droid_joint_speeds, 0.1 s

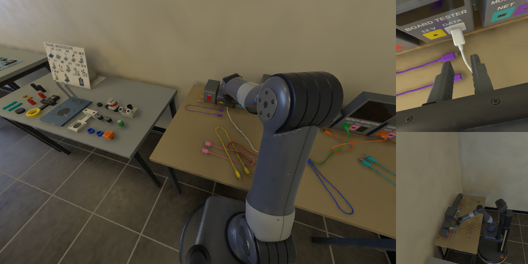R joints -23 36 76 -17 40 33, 624 197 95, 51 1 -86, 2 -100 0, 26. Torso joints 414. Base. Camera 12 177 593, 58 19 -79, 31 -95 0

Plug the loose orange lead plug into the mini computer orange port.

[-0.01, -0.01, 0.02, -0.01, -0.01, 0.02, 0.76, 0.000, 0.000, 0.000, 0.00]
